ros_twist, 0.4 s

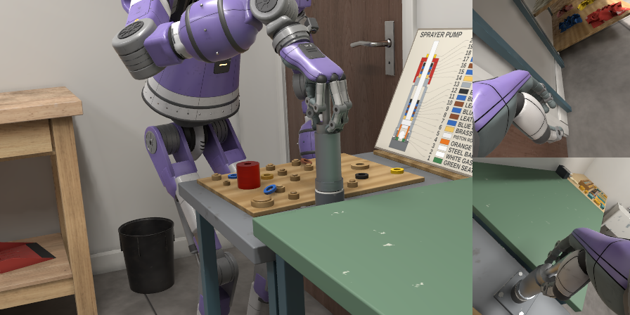R 647 -249 937, 0 0 -100, 100 -8 0, 26, tips 14 26 124, 24 69 125, 5 67 125, -10 41 61. L 197 276 435, 0 0 -100, -100 1 0, 34, tips 15 -22 124, 21 -72 125, 4 -71 126, -12 -72 122. Base. Camera 1365 -990 1121, -78 59 -22, 62 78 -7

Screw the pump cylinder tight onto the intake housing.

right_twist: {linear: {x: 0.001, y: 0.001, z: 0.002}, angular: {x: 0.00, y: -0.02, z: -1.95}}
right_gripper: {position: 0.012}
right_thumb: {thumb_x: 0.000, thumb_y: 0.000, thumb_z: 0.000}
right_index: {index_x: 0.000, index_y: -0.003, index_z: -0.002}
right_middle: {middle_x: 0.000, middle_y: 0.000, middle_z: 0.000}
right_ring: {ring_x: 0.000, ring_y: 0.000, ring_z: -0.006}
left_twist: {linear: {x: 0.000, y: 0.000, z: 0.000}, angular: {x: 0.00, y: 0.00, z: 0.00}}
left_gripper: {position: 0.034}
left_thumb: {thumb_x: 0.000, thumb_y: 0.000, thumb_z: 0.000}
left_index: {index_x: 0.000, index_y: 0.000, index_z: 0.000}
left_middle: {middle_x: 0.000, middle_y: 0.000, middle_z: 0.000}
left_ring: {ring_x: 0.000, ring_y: 0.000, ring_z: 0.000}
cmd_vel: {linear: {x: 0.000, y: 0.000}, angular: {z: 0.000}}
